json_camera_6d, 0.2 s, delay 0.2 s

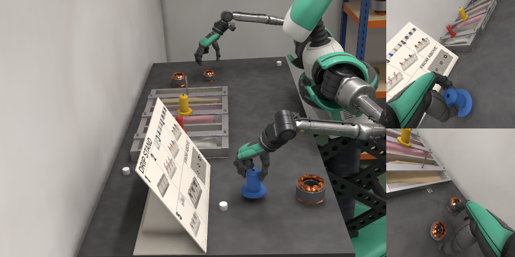R 75 -324 2209, 6 88 47, -93 22 -29, 77, tips 14 1 124, 24 93 125, 6 93 125, -10 40 66, -22 39 60. L 178 135 1358, 8 89 46, 81 21 -55, 35, tips 15 -22 124, 24 -72 126, 6 -72 125, -10 -43 56, -22 -42 51. Base. Camera 845, -7 -88 -46
{"right": {"position": [0.075, -0.324, 2.209], "rotation": [0.361, 0.423, -0.831, -0.931, 0.216, -0.294], "gripper": 0.077, "thumb": [0.014, 0.001, 0.124], "index": [0.024, 0.093, 0.125], "middle": [0.006, 0.093, 0.125], "ring": [-0.010, 0.040, 0.066], "little": [-0.022, 0.039, 0.060]}, "left": {"position": [0.178, 0.135, 1.358], "rotation": [0.580, -0.412, 0.703, 0.811, 0.211, -0.545], "gripper": 0.035, "thumb": [0.015, -0.022, 0.124], "index": [0.024, -0.072, 0.126], "middle": [0.006, -0.072, 0.125], "ring": [-0.010, -0.043, 0.056], "little": [-0.022, -0.042, 0.051]}, "base": [0.000, 0.000, 0.000]}

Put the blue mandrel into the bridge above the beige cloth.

{"right": {"position": [0.075, -0.324, 2.209], "rotation": [0.361, 0.422, -0.832, -0.931, 0.216, -0.294], "gripper": 0.077, "thumb": [0.015, 0.001, 0.124], "index": [0.024, 0.093, 0.125], "middle": [0.006, 0.093, 0.125], "ring": [-0.010, 0.040, 0.065], "little": [-0.021, 0.039, 0.060]}, "left": {"position": [0.170, 0.081, 1.373], "rotation": [0.598, -0.408, 0.690, 0.798, 0.223, -0.560], "gripper": 0.020, "thumb": [0.016, -0.038, 0.120], "index": [0.023, -0.063, 0.124], "middle": [0.006, -0.065, 0.123], "ring": [-0.011, -0.043, 0.055], "little": [-0.022, -0.042, 0.051]}, "base": [0.000, 0.000, 0.000]}
